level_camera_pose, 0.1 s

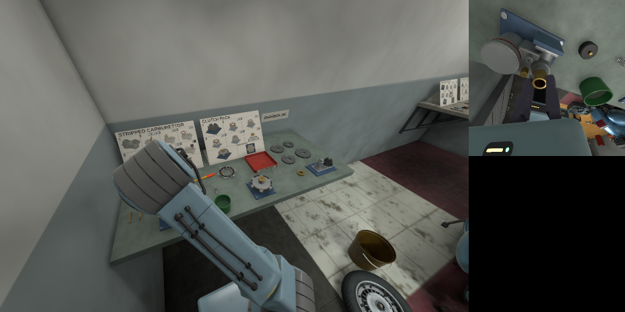R -243 556 437, 0 100 -1, 51 1 86, 21. Camera 1468, 0 60 80, 100 0 0
R439639359500600499551501586021

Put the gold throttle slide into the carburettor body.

R439640359500600499551501586000
